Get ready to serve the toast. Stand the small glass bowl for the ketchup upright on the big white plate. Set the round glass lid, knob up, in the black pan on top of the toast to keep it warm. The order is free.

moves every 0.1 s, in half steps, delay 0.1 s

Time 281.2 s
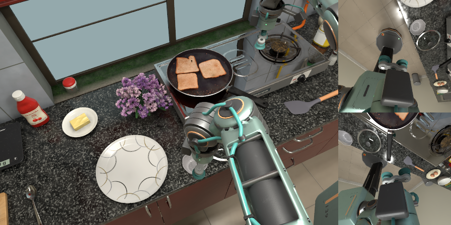C555 R563642410500600500537501593040e575573339 L508653311500600500537500593040e527579240

hold
L499502502
L494514508503504500500
L488534521510508500500
L482556536518512498500
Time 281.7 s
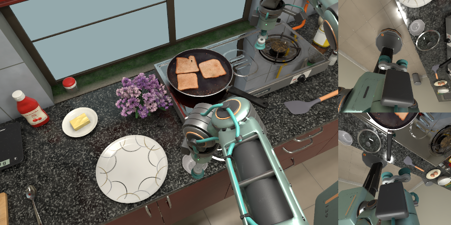C555 R563642410500600500537501593040e575573339 L507655313500600502539498592040e526580241

L481576551525516496500
L485594563533518494500
L492604573543516491500e426576501
L505606579550510489500
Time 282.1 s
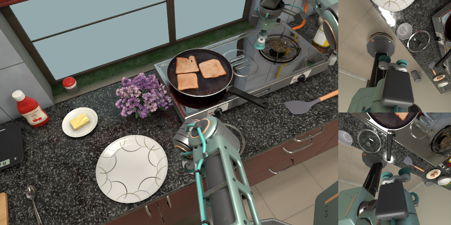C555 R563642410500600500537501593040e575573339 L504673325505597522549478585040e514590242

L514602581556502486500
L520594578560492481500
L523584568559482478500e435620488
L519570556558474477500
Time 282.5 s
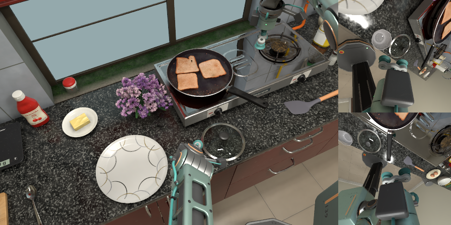C555 R563642410500600500537501593040e575573339 L507695342515580559543442569040e498612242

L515558540551468477500
L507550525543464477500
L499544512538464478500
L496538502528466481500
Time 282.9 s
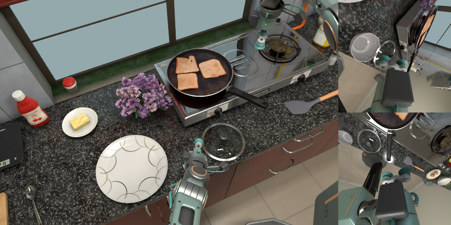C555 R563642410500600500537501593040e575573339 L509708350508553585517416551040e488638239

L493530495519470484500
L496520495513480489500
L500510497506490495500
L498504499504496498500
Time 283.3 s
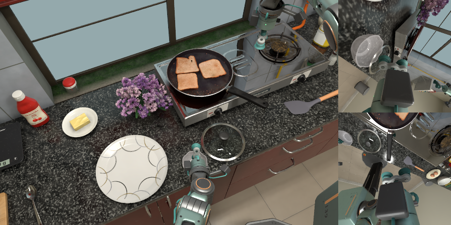C555 R563642410500600500537501593040e575573339 L508713349496542591499409542040e486653236

L500500500
hold
hold
R498502499
R488516499499500502500
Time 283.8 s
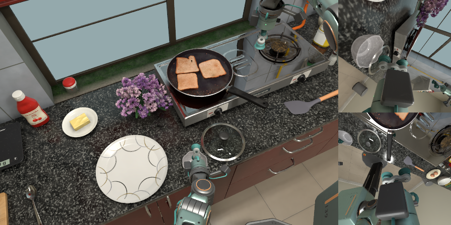C555 R563642410500600500537501593040e575573339 L508714349496540591498409540040e486654236

R471542496498502503500e490506507
R448576490497504505500e482510512
R432608481495506507500e474518516
R429634469497506505500e469526520
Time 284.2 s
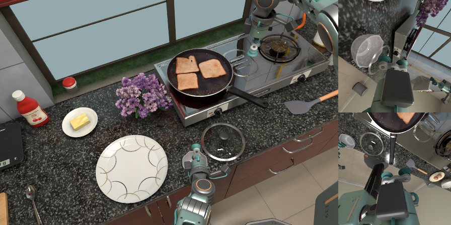C555 R556651409498600498538503592040e572574340 L508713349496540591498409540040e486654236

R432650454498506503500e466530520
R442654437e464532519
R458648424503502500500e466532517
R475634418505498496500e468530514
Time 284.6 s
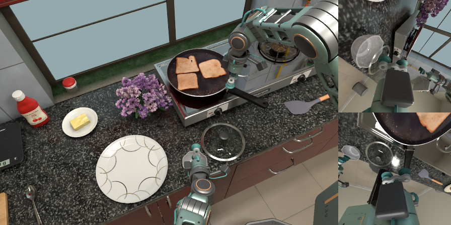C555 R542683399496600495541506591040e565581345 L508714349496540591498409540040e486654236

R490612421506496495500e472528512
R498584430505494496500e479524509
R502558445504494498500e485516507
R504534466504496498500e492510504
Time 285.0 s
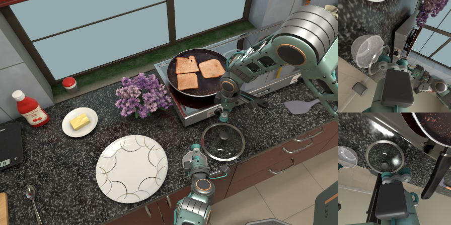C555 R539708383499600498539502592040e558587348 L508714349496540591498409540040e486654236

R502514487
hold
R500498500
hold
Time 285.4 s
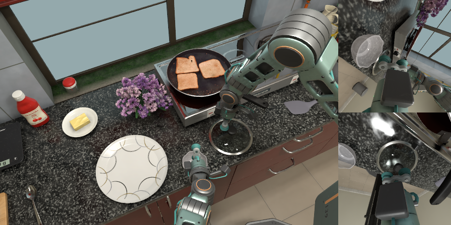C555 R539712378500600500538500593040e557589349 L508714349496540591498409540040e486654236

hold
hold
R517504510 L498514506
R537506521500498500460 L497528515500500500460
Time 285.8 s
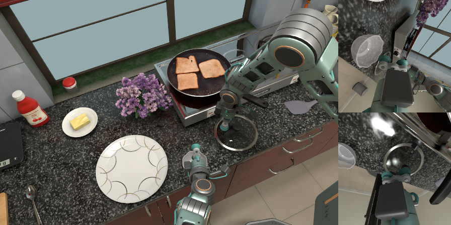C555 R539712378500600500538500593040e557589349 L508714349496540591498409540040e486654236

R543510526 L498532520
R541516525 L499532522
R528530515 L498532520
R515542503 L498530520
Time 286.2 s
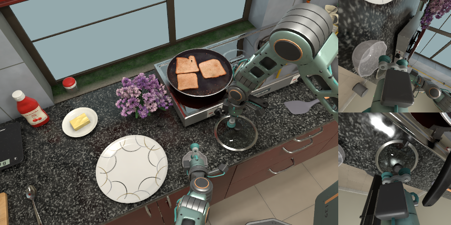C555 R548714383500600500537500593000e559589354 L508720353496540591498409540000e488659240

R506540499 L496526519
R503534500 L497524518
R501524498 L500518514
R500514500 L502512511
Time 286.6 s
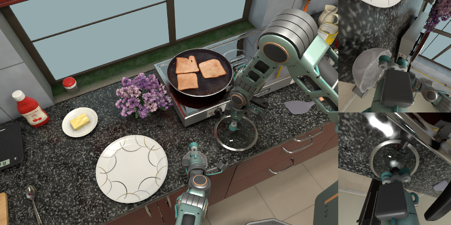C555 R550723384500600500537500593000e556596359 L507726357496540591498409540000e491664244

R500508500 L501510508
R500506500 L501514508
R499506502
R498502503
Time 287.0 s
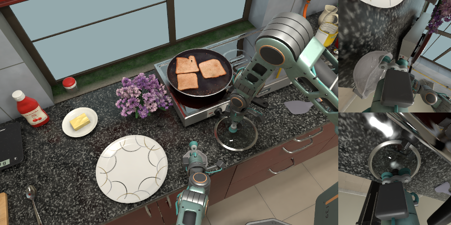C555 R550725383500600500537500593000e554598360 L507727359496542591498409542000e492664246

R498492503 L500502503
R499482502 L500492503
R500470500 L500476503
R501464498 L502462501
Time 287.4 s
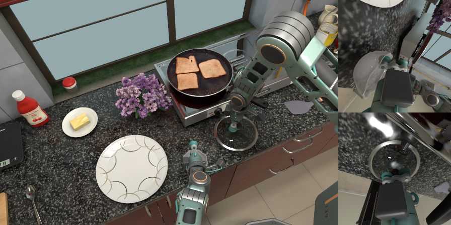C555 R550724384500600500537500593000e555596359 L507727360496543590498410543000e492664247

R503464500 L501460498
R503470500 L501468498
R499484502 L500482500507500500500
hold
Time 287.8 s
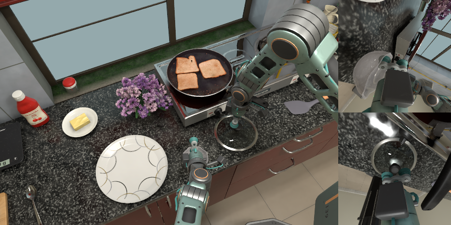C555 R550716384500600500537500593000e559590356 L507720360495542590498409542000e491658246

hold
R500500500 L500498503507502500500
L502498501
L500500500506500499500
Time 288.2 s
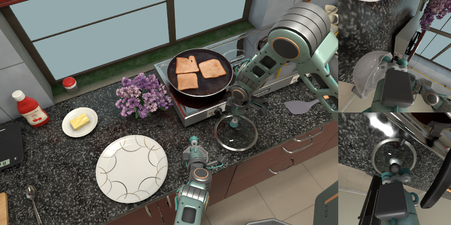C555 R550716384500600500537500593000e559590356 L507719360495541591498409541000e490658245

hold
R501500496
R499496477
R500496458
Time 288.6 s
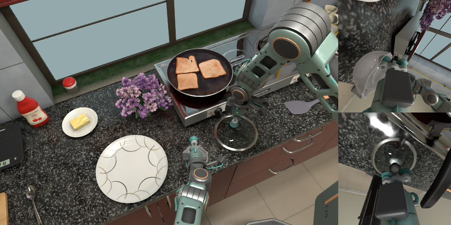C555 R550716383500600500537500593000e559590355 L507719360495541591498409541000e490659245

R502516462
R503536478
R503542492
R501536498
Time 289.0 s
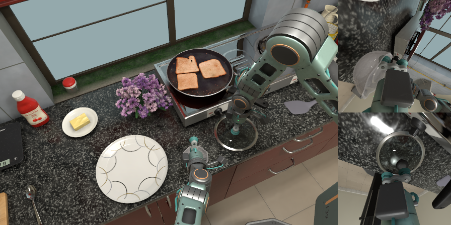C555 R550719376500600501537499593000e556592353 L507719359495541591498409541000e490659245

R500524500
R501514498
R501508498
R500506500
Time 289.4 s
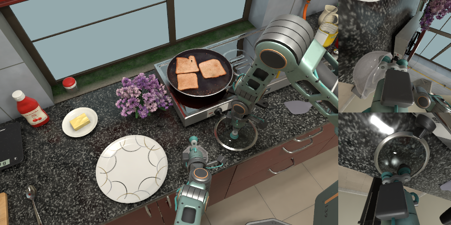C555 R550725376500600501537499593000e553596355 L507719360495541591498409541000e490659245

L502500501
R502504501
R502494501
R502484501
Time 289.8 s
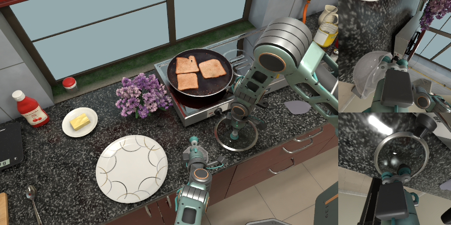C555 R550725376501600502537498593000e552597354 L507719360495541591498409541000e490659245

R502470501
R501462498
R501460498
R500466500
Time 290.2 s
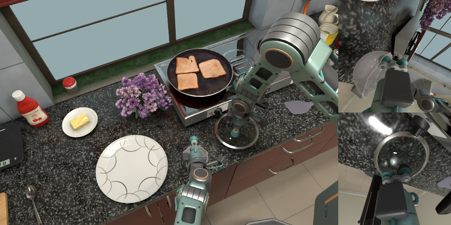C555 R550720376501600503537497593000e555592352 L507719360495541591498409541000e490659245

R499480502
R499492502
hold
hold
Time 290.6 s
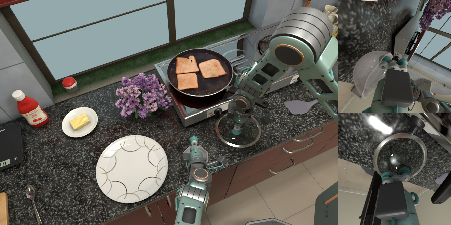C555 R551715376501600502537498593000e558589350 L507719360495541591498409541000e490659245

R477474491 L474494501506500499500
R456448483 L448490500507498500500
R443424484 L438488498507496500500
R437412492499500504500 L436490496508496499500
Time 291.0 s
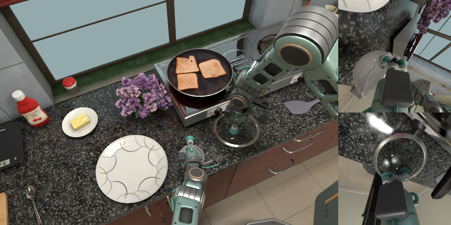C555 R546710374502600501537498593000e560585345 L502718360495540591498409540000e490658244

R440410512 L437492499507496500500
R447416533 L438494500507496500500
R451428559 L440494502507496500500
R454442575 L438496500506496499500
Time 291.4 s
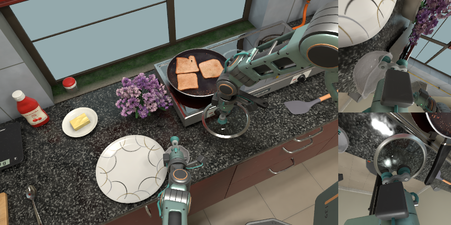C555 R533692376501600503537497593000e567577338 L488716359492539592496408539000e489658242

R456458589 L437498499506494499500
R461472597498500503500 L437498499507494500500
R465486601 L437498499507496500500e502514497
R467496602 L438500500507496500500e504518501
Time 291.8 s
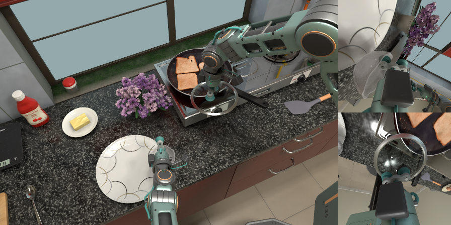C555 R524682395501600503537497593000e567580347 L474716359488538592494407537000e489658242

R472504602 L438502500507496500500e506524502
R475508605 L438502500507496500500e507526507
R477512601498500503500 L440502499506496502500e509524509
R481518597 L440506499506496502500e512530514
